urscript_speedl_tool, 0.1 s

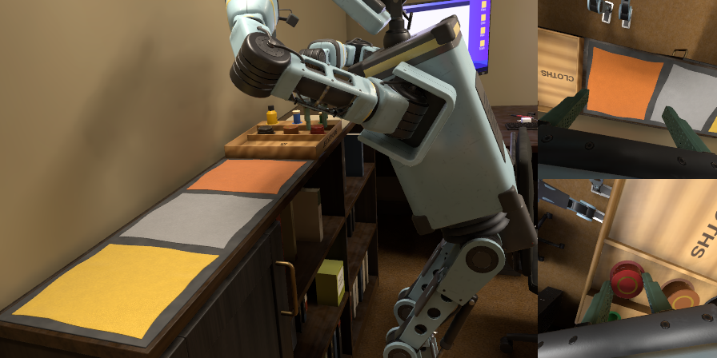R 119 380 1586, 1 100 0, -97 1 -23, 45. L -30 170 1247, 0 100 0, -37 0 -93, 110. Base. Camera 429, -3 33 94, 100 10 0

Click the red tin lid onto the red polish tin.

speedl(in_tool([0.000, 0.000, 0.020, 0.00, 0.00, 0.00]), a=5) # right
rq_move(171) # right
speedl(in_tool([0.000, 0.000, 0.000, 0.00, 0.00, 0.00]), a=5) # left
rq_move(0) # left
set_base([0.000, 0.000, 0.00])
